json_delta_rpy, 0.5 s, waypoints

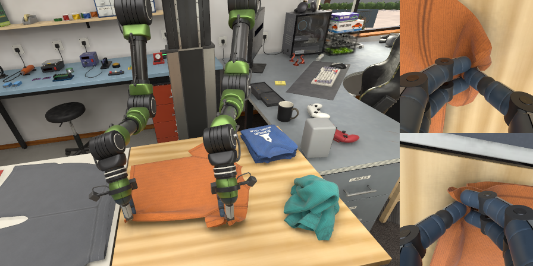R 629 -309 37, -2 -1 -100, -97 -25 3, 0, tips 0 -9 145, 12 3 146, -12 4 147. L 703 -15 52, -2 0 -100, 100 -1 -2, 0, tips 0 6 145, 12 -4 147, -12 -3 147. Base. Camera 1134 -121 632, -83 9 -55, 16 99 -7

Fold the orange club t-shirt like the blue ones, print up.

{"right": {"position": {"x": -4.8, "y": 0.3, "z": 4.6}, "rotation": {"roll": 0.6, "pitch": -1.3, "yaw": 0.0}, "thumb": {"thumb_x": 0.0, "thumb_y": 25.6, "thumb_z": -14.9}, "index": {"index_x": 0.0, "index_y": -20.4, "index_z": -11.4}, "middle": {"middle_x": 0.0, "middle_y": -21.8, "middle_z": -11.9}}, "left": {"position": {"x": -6.2, "y": -0.2, "z": 11.4}, "rotation": {"roll": -0.1, "pitch": -1.3, "yaw": 0.0}, "thumb": {"thumb_x": 0.0, "thumb_y": -25.4, "thumb_z": -15.8}, "index": {"index_x": 0.0, "index_y": 22.5, "index_z": -12.6}, "middle": {"middle_x": 0.0, "middle_y": 21.7, "middle_z": -12.3}}, "base": {"forward": 0.0, "left": -0.1, "turn_left": 0.0}}
